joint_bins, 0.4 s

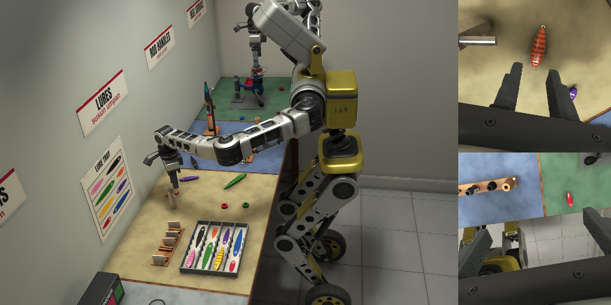R joints 8 122 24 123 -46 97 -140, 272 -298 328, 0 0 -100, 0 -100 0, 110. L joints 82 37 -88 69 -95 85 61, 550 252 57, 0 0 -100, 49 -87 0, 30. Torso joints 351. Base. Camera 41 1533 1033, 18 -82 -54, -98 -15 -10

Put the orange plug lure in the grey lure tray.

128 128 128 128 128 128 128 255 124 126 128 123 127 123 130 70 128 128 128 128
